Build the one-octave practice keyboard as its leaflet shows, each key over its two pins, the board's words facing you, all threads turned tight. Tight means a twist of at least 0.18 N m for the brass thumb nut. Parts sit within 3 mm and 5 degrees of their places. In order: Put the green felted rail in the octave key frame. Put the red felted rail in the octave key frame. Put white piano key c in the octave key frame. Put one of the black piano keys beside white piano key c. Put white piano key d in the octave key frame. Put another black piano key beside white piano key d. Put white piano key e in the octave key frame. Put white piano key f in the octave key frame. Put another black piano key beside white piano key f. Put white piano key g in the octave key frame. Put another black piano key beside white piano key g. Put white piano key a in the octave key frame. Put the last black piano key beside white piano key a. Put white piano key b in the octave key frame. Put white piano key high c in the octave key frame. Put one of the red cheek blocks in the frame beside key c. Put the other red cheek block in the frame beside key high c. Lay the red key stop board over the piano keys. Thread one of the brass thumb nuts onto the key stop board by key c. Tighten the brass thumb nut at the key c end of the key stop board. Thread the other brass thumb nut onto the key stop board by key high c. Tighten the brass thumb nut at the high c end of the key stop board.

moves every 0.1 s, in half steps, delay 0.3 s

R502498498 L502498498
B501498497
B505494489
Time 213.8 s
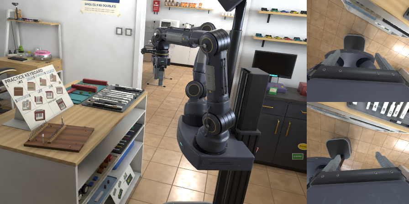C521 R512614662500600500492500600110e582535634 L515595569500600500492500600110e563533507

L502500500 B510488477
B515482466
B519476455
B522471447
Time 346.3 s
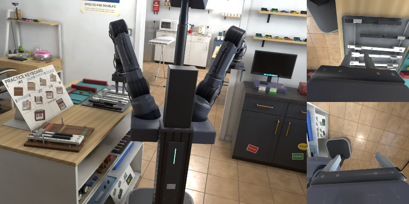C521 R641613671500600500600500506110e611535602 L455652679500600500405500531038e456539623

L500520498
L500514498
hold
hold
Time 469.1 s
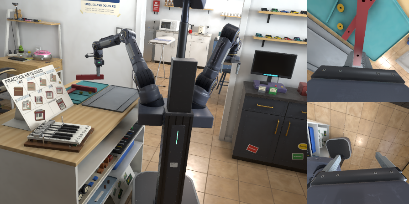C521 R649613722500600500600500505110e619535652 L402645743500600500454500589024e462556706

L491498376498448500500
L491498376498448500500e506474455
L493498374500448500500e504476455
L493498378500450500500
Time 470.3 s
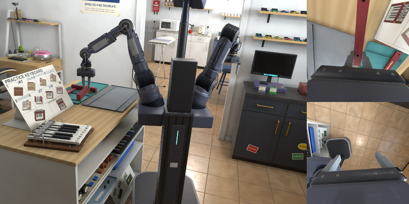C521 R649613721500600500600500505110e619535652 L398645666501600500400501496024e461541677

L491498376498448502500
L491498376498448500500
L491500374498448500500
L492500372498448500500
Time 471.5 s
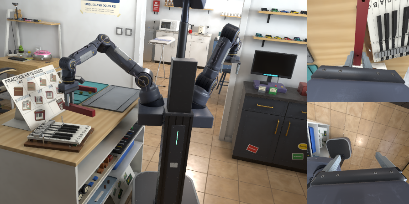C521 R649613721500600500600500505110e619535652 L394645583500600500469500405024e425569655

L499498448498478500500
L500498468498486500500
L500498486
hold
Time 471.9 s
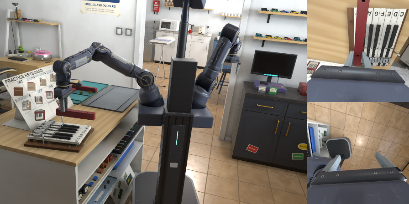C521 R649613721500600500600500505110e619535652 L393645569500600500489500401024e422577642

hold
hold
hold
hold
L502498502
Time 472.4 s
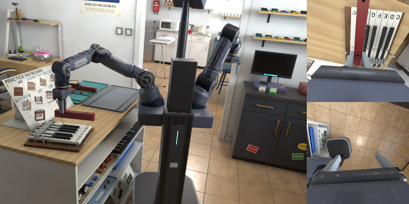C521 R649613721500600500600500505110e619535652 L393645568500600500490500401024e422578640

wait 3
B497501500
B486504500
L500498500 B472509500
B459513500
B450516500
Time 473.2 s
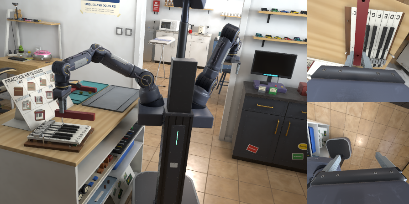C521 R649614721500600500600500505110e618535650 L393644568500600500490500401024e421578638

B446517500
B446517500
B451516500
B459513500
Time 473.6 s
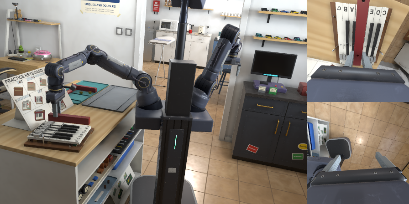C521 R644613701500600500600500505110e613535629 L388645548500600500490500401024e416578618

B473508500
B487504500
hold
hold
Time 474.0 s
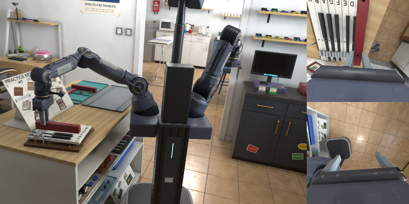C521 R639613681500600500600500505110e609535612 L382645528500600500490500401024e411578600

hold
hold
hold
hold
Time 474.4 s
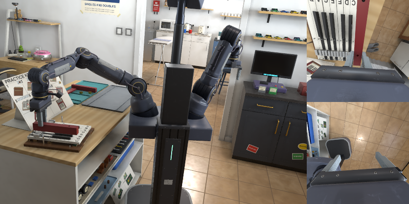C521 R638613680500600500600500505110e608535611 L382644527500600500490500401024e411578599

L501506504
L499514504
L498516502
L500512502
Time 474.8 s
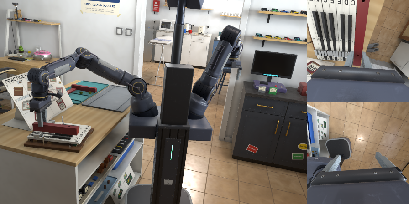C521 R638613680500600500600500505110e608535611 L382645527500600500490500401024e411578599

hold
hold
L502498500
hold
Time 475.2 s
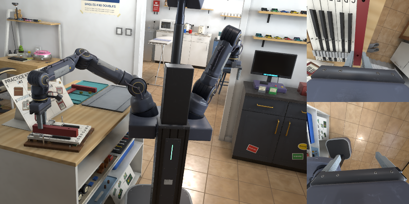C521 R638613680500600500600500505110e608535611 L381648527500600500490500401024e410579600

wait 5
L502500502
L502504502
L502508502
L502510502
L500510502
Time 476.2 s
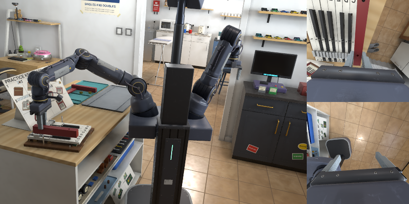C521 R638613680500600500600500505110e608535611 L382649528500600500490500401024e410579600

L500510502
L502508500
L502508500
L502510500
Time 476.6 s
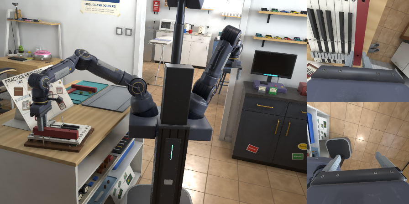C521 R638613680500600500600500505110e608535611 L382651528500600500490500401024e410580600

L502510502
L502508502
L502510500
L502510500
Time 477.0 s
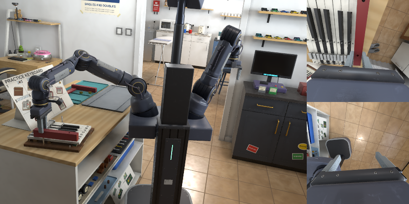C521 R638613680500600500600500505110e608535611 L382654528500600500490500401024e409581600

L502510500
L500508502
L500508502
L502508500
